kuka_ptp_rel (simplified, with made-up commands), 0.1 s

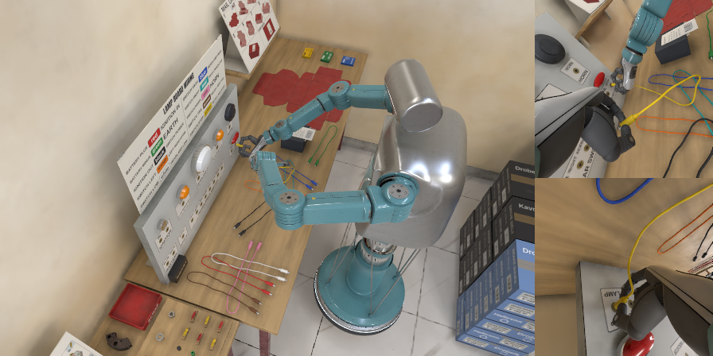R joints 72 25 -98 63 2 -12 -45, 703 -127 101, 100 1 -5, -4 71 -71, 0, tips 18 35 105, 23 57 108, 6 45 63. L joints 92 26 -104 87 75 -39 21, 546 40 145, 1 0 -100, -67 75 -1, 0, tips 18 -36 106, 19 -56 107, 7 -45 63. Torso joints 358. Base. Camera 188 981 1329, 20 -61 -77, -95 -32 0

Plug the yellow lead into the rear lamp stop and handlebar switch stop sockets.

R: PTP_REL {A1 0.30, A2 -0.48, A3 -0.39, A4 -1.12, A5 0.40, A6 0.69, A7 0.03}
R: GRIP(0.0)
R: SET_thumb({thumb_x 0.5, thumb_y 2.1, thumb_z -2.1})
R: SET_index({index_x 0.7, index_y -2.1, index_z -2.0})
L: PTP_REL {A1 -0.03, A2 0.00, A3 0.01, A4 -0.08, A5 0.10, A6 0.03, A7 -0.13}
